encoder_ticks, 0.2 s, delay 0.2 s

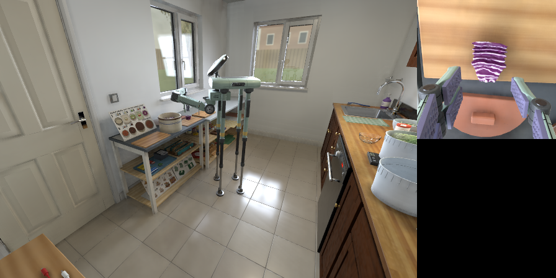R joints 0 109 85 105 66 91 -74, 480 -378 904, -8 5 -100, 53 85 0, 59. Torso joints 604. Base. Camera 383 1782 1467, -7 -91 -41, -100 8 -1
2047,3287,3020,3248,2794,3081,1208,59,604,0,0,2048

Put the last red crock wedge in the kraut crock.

2035,3265,3040,3307,2823,3052,1218,68,604,0,0,2048
